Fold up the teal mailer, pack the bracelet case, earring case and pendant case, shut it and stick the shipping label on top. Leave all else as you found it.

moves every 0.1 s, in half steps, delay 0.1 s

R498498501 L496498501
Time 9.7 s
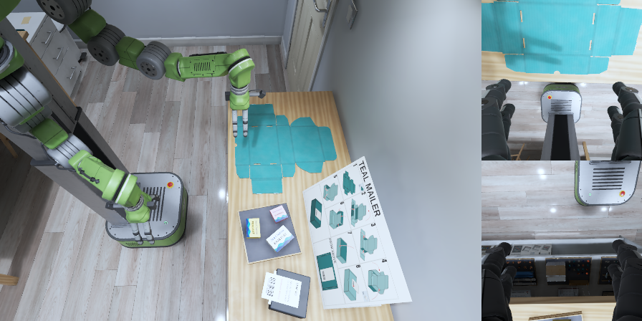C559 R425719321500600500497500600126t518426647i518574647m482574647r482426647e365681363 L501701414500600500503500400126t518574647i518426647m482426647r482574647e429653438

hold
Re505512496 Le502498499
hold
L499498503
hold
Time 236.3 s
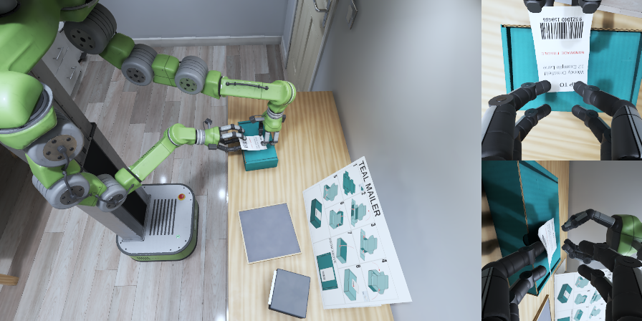C559 R501723406594531515531405505043t518470647i518530646m482530647r482470647e392701337 L528728411486599498484500599028t518522646i518478646m482478647r482522646e460657425

hold
L496500499499514498500
L496500499499530496500
L496500499498538494500
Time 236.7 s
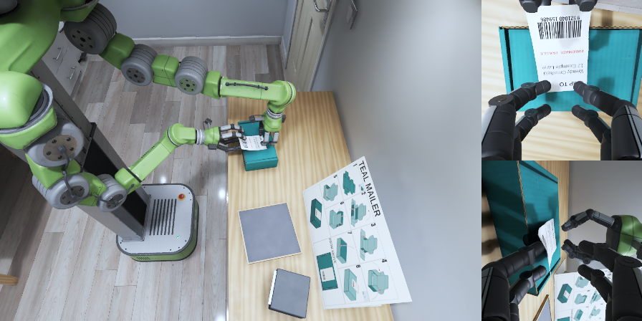C559 R501723406594531515531405505043t518470647i518530646m482530647r482470647e392701337 L528728411487599498487500599028t518522646i518478646m482478647r482522646e460658425

Rt501500500 L498500501498536494500
L496502501498536494500
L497502499498536494500
L497502499499536496500
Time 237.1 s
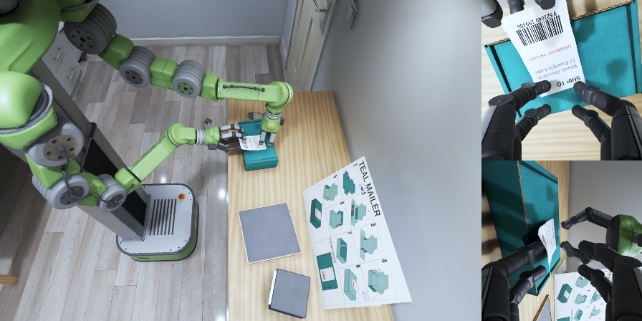C559 R501723406594531515531405505044t519470647i518530646m482530647r482470647e392701337 L528728411490599500513501599028t518522646i518478646m482478647r482522646e458661424

Rt500499500 L497500499499536496500
R504500501501500496500 L496500499498536494500
R510498503501500489500t499499500 L496502499498536494500
R512498504502500487500 L496502499498536494500
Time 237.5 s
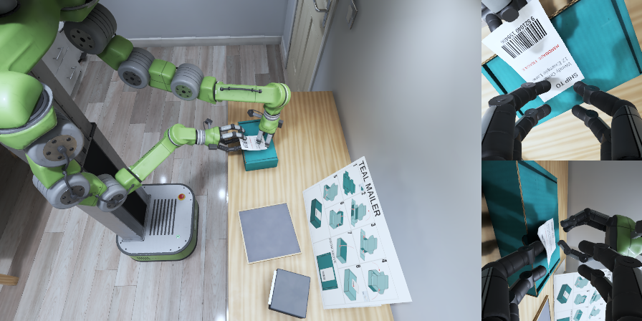C559 R501724406594529515529404504044t519470647i518530646m482530647r482470647e392702338 L527729411494600501542502591028t518522646i518478646m482478647r482522646e455664424

R512498504504500486500 L496502501499536496500
R512500504502500487500 L496500501499536496500
R512498504502500487500 L496502501498536494500
R511498502502500487500t500501500 L497502499498536494500
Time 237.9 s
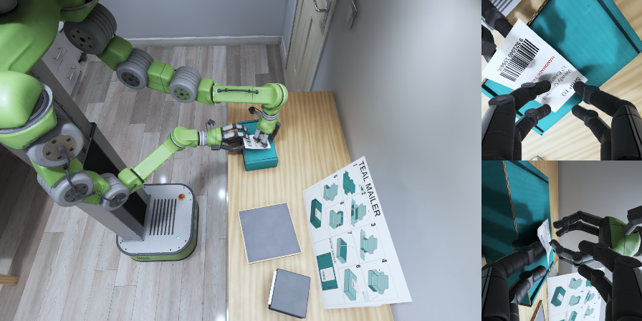C559 R504723407597520516519402503045t518469647i518530646m482530647r482470647e393703339 L527729411497600501564501577028t518522646i518478646m482478647r482522646e453667425

R511498502502500487500 L497502499499534496500
R505500502501500491500 L497500499499522498500
R501498502 L496498501499508498500
hold
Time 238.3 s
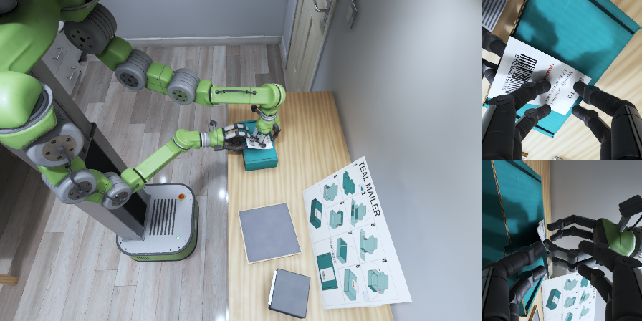C559 R507723408598513516512401502044t518470647i518530646m482530647r482470647e394704341 L527730411500600500577500563028t518522646i518478646m482478647r482522646e451670425

hold
hold
hold
R502500499 L495510498
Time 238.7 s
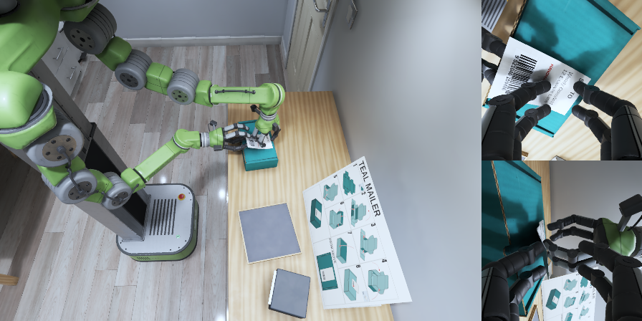C559 R507723408598512516512401502044t518470647i518530646m482530647r482470647e394704341 L527730411500600500577500563028t518522646i518478646m482478647r482522646e451670425

R504502501 L491520499
L491526499
L494524500
L494520500
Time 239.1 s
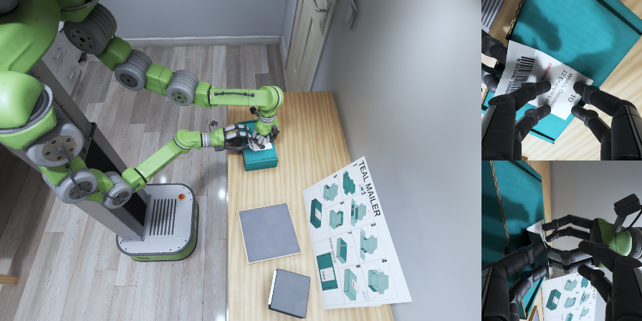C559 R507723408598512516512401502045t518469647i518530646m482530647r482470647e395704341 L527733411501600500577499563028t518522646i518478646m482478647r482521646e450672425

Li500500501
Rt501503499
Lt500499501i500499502r500500501
R496500499t501504499
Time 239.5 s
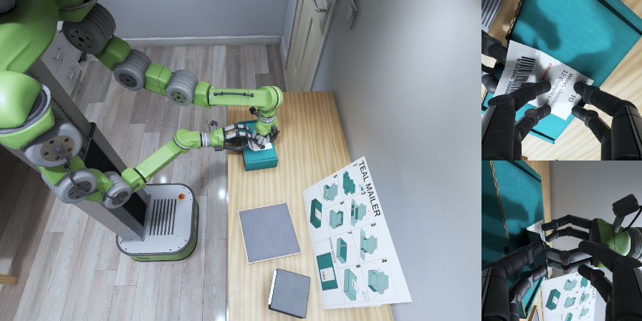C559 R507723408598512516512401502046t519468647i518530646m482530647r482470647e395704341 L526733411501600500577499563028t518522646i518479645m482478646r482522646e450672425

R491500499t500504499 Lr500501502
R489498499 Li500499502
R489496499
R489496498t500506498 Lt501500500
